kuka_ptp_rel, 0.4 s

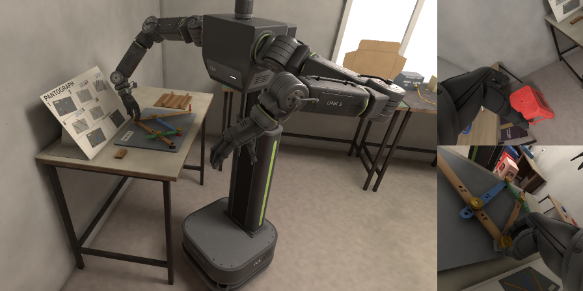R joints 62 83 -114 78 144 -57 -134, 279 -478 44, 0 -1 -100, -6 100 -1, 17, tips 7 26 103, 20 55 105, 5 55 105, -8 34 50, -18 34 45. L joints 131 104 -124 124 91 -63 -8, 398 371 314, 0 0 -100, -87 50 0, 81, tips 13 10 103, 18 -89 104, 3 -90 105, -11 -90 102, -24 -88 86. Torso joints 788. Base. Camera 805 773 699, -56 -64 -52, -77 63 6

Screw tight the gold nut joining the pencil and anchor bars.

R: PTP_REL {A1 -0.23, A2 0.03, A3 0.22, A4 0.06, A5 -0.08, A6 0.09, A7 0.32}
R: GRIP(1.5)
R: SET_thumb({thumb_x 2.1, thumb_y 0.3, thumb_z 0.5})
R: SET_index({index_x -0.8, index_y -1.1, index_z -0.5})
R: SET_ring({ring_x 0.0, ring_y 0.0, ring_z -0.9})
R: SET_little({little_x -0.2, little_y 0.0, little_z -1.4})
L: PTP_REL {A1 0.00, A2 0.07, A3 0.04, A4 0.07, A5 -0.02, A6 -0.05, A7 0.01}
